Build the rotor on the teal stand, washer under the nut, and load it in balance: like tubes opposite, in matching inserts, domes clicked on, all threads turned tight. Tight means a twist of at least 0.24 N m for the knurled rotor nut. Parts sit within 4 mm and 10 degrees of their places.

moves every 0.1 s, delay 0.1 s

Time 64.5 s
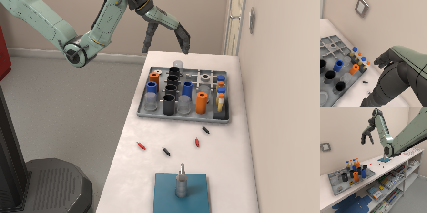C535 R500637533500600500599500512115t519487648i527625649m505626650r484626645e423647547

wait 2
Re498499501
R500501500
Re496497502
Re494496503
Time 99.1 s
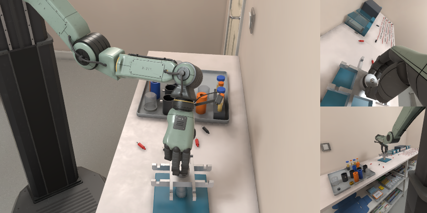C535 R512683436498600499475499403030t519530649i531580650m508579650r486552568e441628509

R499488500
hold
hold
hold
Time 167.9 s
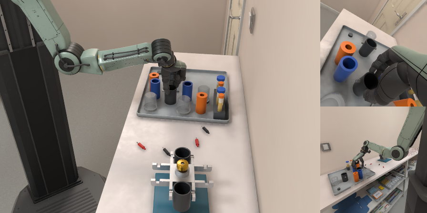C535 R508698565500600500549500587045t520523649i531587650m508587650r487548577e413652542

R500476498t501518497i499490499m500491498r500500497
R501464493500502500500r500500497
R502456486500505500500i499490498r500500497
R504456475500508500500r500501497
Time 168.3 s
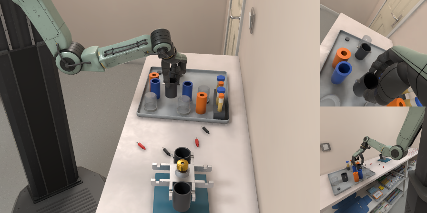C535 R509686563500600500551499586044t519523649i531587650m508586650r487548573e414651541

R505463465500511500500
R507473458500514501500r500501497
R508481453500515501500
R509488449500516500500
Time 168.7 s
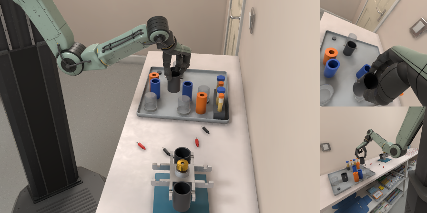C535 R511671547501600500566499575044t519523649i531587650m508586650r487550570e417650537

R510493448500517500500r500502498
R509495448500517500500
R509495448499517500500
R509495448499517500500
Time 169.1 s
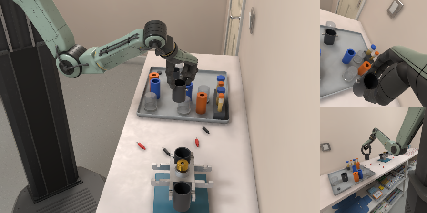C535 R515668521501600501585499553044t519523649i531587650m508586650r487552567e420648528

R509495448499518500500
R509496449499518500500
R510495449499517500500
R510495449499517500500
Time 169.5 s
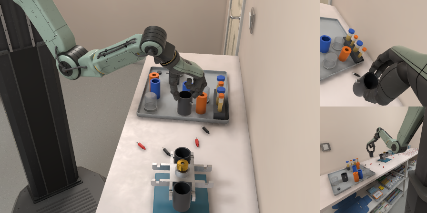C535 R519666498500600501596500529044t519523649i531587650m508586650r487552567e422645520

R509495448499517500500
R509495448499517500500
R509494449499517499500
R509494449499517499500
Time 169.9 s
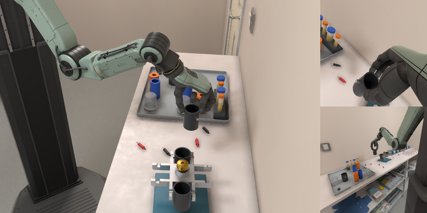C535 R523664478500600501600500506044t519523649i531587650m508586650r487552567e425641514

R510495449499517500500
R510495448499517500500
R510495449499517499500
R509495450499517499500
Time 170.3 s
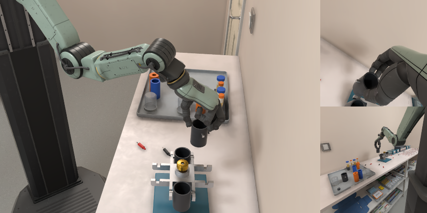C535 R526662455500600501598500480044t519523649i531587650m508586650r487552567e430634505

R509495453499516500500
R507496463499513500500
R505497474499509500500
R503498488
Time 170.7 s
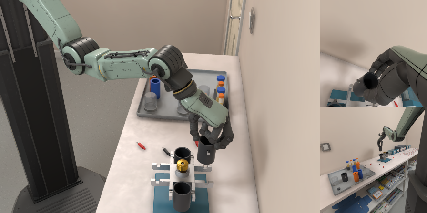C535 R529661435500600502591501458044t519523649i531587650m508586650r487552567e436624496

R502498497498501499500
hold
hold
R500508501
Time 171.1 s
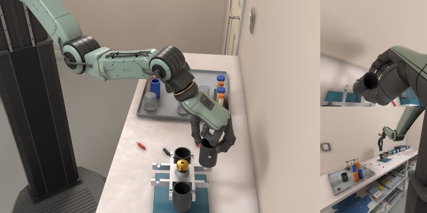C535 R530660434501600500591499458044t519523649i531587650m508586650r487552567e436624496

R500517500500499500500
R500523500
R500525500
R499526501
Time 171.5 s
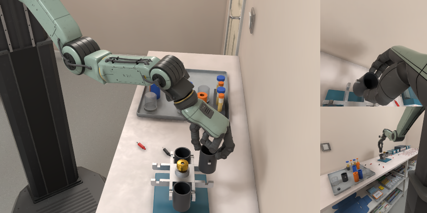C535 R530670434500600500591500458044t519523649i531587650m508586650r487552567e435626496

R499524500
R499524500
R500524500
R500520500
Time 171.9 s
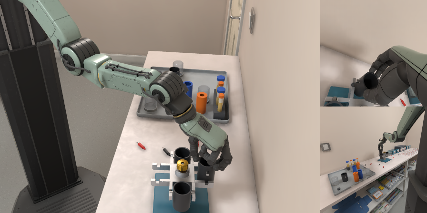C535 R530680434500600500591500458044t519523649i531587650m508586650r487552567e434627497

R500515500
R500512500
R500511500
R500506500
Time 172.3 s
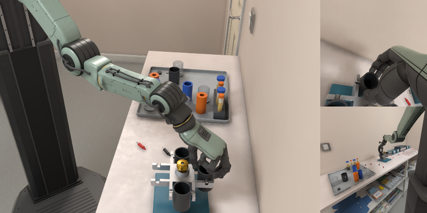C535 R530687434500600500591500458044t519523649i531587650m508586650r487552567e434627497

hold
hold
R500501501t501514497i500493499m499494498
Rt500505500i500498500m500498500
Rt500499500i500501500m500501500
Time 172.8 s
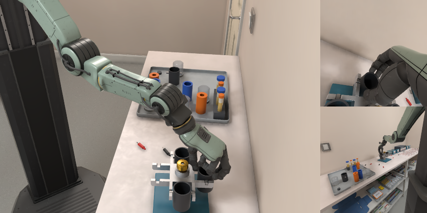C535 R530688434501600500591499458046t519522649i531587650m508586650r487552567e434627497

hold
Ri500501500m500501500
Rt500499500m500501500
Rt500497500i500503500m500503500
Rt500493500i500507500m500508500r500499503
Rt501491500i500507500m500508500r500499506
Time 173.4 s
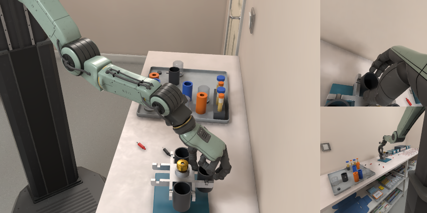C535 R530688434500600500591500458053t519519649i531592650m508591650r487551568e434627497

Rt501492500r500499506
Rr500499507
Rr500499506
Ri500501500r500498505
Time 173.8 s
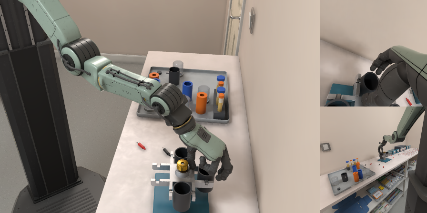C535 R530688434500600500591500458064t520513649i531596650m508597650r487550576e434627497

Rt500499500
hold
Rt500501500
R500498500
R499489503500499500500
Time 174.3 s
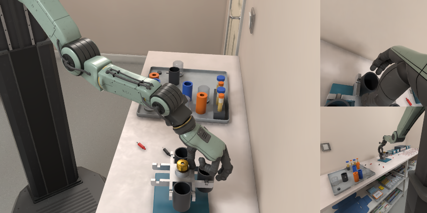C535 R530688434500600500591500458065t520513649i531597650m508597650r487548579e434627497

R499480510500498500500t500502500
R498478525500496500500t500502500
R495483540500493500500t500502500
R494492549500492500500
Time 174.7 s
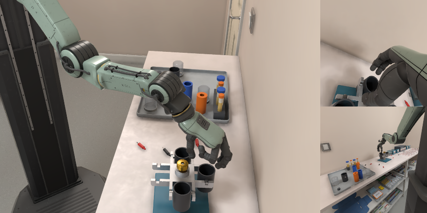C535 R529680442501600500593499463063t520514649i531597650m508597650r487548579e432630500

R495499553500492500500
R495503554501491501500
R495504553501491501500
R495505553501491500500
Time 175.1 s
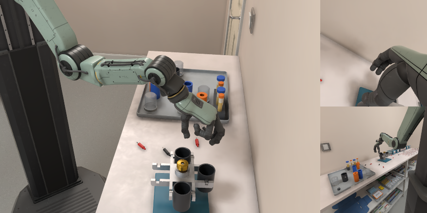C535 R527680468501600499597499476063t520515649i531597650m508597650r487548579e424642515

R494505554501491500500
R494504554501491501500
R494504554501491501500
R495505553501491500500
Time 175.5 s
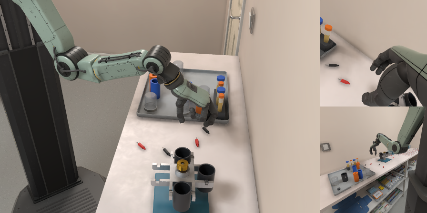C535 R525681489500600499599499488063t520515649i531597650m508597650r487548579e420646522

R495505553501491500500
R494504553500491500500
R494504553500491500500
R494504553501491501500
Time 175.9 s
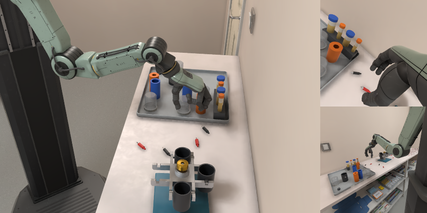C535 R522683512501600499600499502063t520515649i531597650m508597650r487548579e414650531

R495504553501491501500
R495504552501492500500
R494504552501492500500
R494504553501491500500
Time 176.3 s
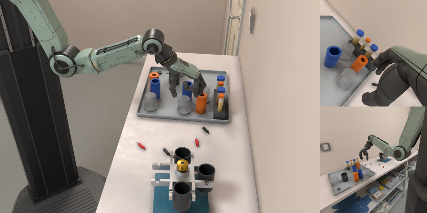C535 R520685539500600499599500516063t520515649i531597650m508597650r487548579e409653540

R494504553501491500500
R494504553501491500500
R495504553501491500500
R495504553500491500500
